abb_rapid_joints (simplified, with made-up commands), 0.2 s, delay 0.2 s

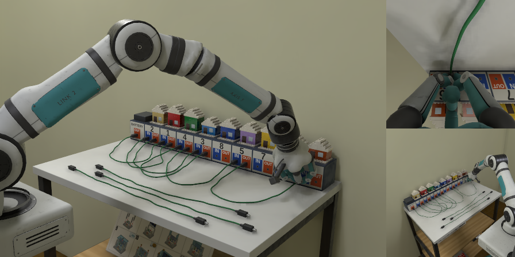R joints 30 47 75 33 32 -90, 763 -327 31, 56 0 -83, 67 59 46, 17, tips 0 14 125, -14 8 107, 9 7 144, 16 -19 81, -9 -6 143. Torso joints 541. Base. Camera -357 -831 504, 76 60 -27, 62 -78 2
MoveAbsJ [30.3,46.9,75.0,32.8,31.7,-90.5], v10, fine, tool0;
g_MoveTo 17.2;
Set_thumb [0.0,13.7,125.3];
Set_index [-13.9,8.1,107.4];
Set_middle [8.6,7.3,143.8];
Set_ring [15.6,-19.2,81.3];
Set_little [-9.1,-5.6,143.1];
Set_torso [540.8];
Set_base [0.0,0.0,0.0];

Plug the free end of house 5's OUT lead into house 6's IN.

MoveAbsJ [29.9,48.9,71.6,32.4,32.9,-89.6], v80, fine, tool0;
g_MoveTo 22.9;
Set_thumb [0.0,27.7,101.0];
Set_index [-20.1,6.6,93.7];
Set_middle [-6.7,-6.7,129.2];
Set_ring [12.7,-17.1,92.6];
Set_little [7.6,6.5,128.7];
Set_base [0.1,0.0,0.0];
